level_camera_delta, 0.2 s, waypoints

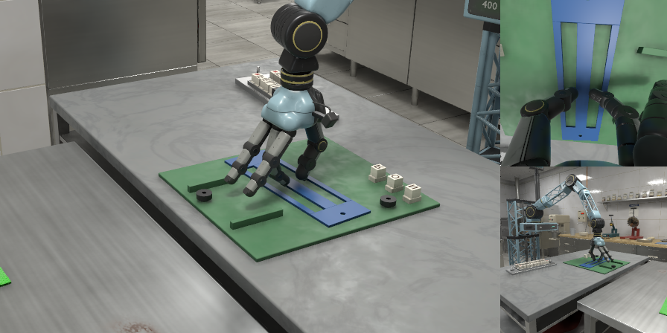R 95 664 1399, 1 100 1, -81 1 -58, 18, tips 0 -22 176, 30 122 160, 0 20 178, -30 121 160. Camera 702, 1 42 91, 100 -2 0

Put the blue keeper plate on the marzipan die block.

R500505500500500500501t500499500i500504496m500500500r500504496
